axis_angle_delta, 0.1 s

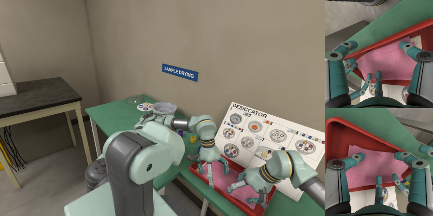R 489 -28 41, 0 39 -92, -1 92 39, 78, tips 0 -45 146, 41 24 147, -42 24 147. L 460 84 42, 0 -34 -94, 0 94 -34, 107, tips 0 60 147, 54 -31 147, -53 -31 147. Base. Camera -49 -142 616, 59 68 -44, 76 -65 3

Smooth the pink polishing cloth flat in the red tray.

right position: 0.0 -0.2 -0.4; rotation: 0.34 0.90 -0.27 0.3; gripper: 8.5; thumb: 0.0 -1.0 0.1; index: 0.0 0.0 0.0; middle: 0.0 0.0 0.0
left position: 0.0 0.0 -0.1; rotation: -0.95 -0.05 0.30 0.1; gripper: 10.9; thumb: 0.0 0.4 -0.1; index: 0.0 0.0 0.0; middle: 0.0 0.0 0.0
